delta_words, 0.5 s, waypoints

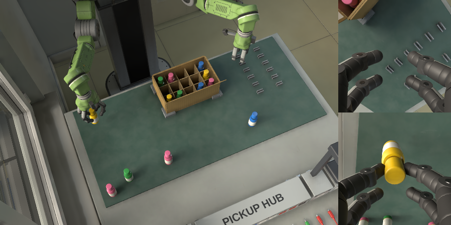R -389 1486 788, 5 100 -7, 79 0 61, 19, tips 19 -17 146, 18 18 148, -18 23 147, -18 -24 147. L 248 1414 1028, 0 100 0, 37 0 93, 30, tips 18 23 147, 18 -23 147, -18 -24 147, -18 24 147. Base. Camera 1647, -4 88 47, 100 4 0

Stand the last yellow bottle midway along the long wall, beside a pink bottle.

R right 165 up 51 away 83 tipaway 2 tipleft 1 close 15t500509497i500488496m500500500r500501500 L down 1 away 1 tipaway 0 open 1t500501500i500499500m500500500r500500500 B500500500
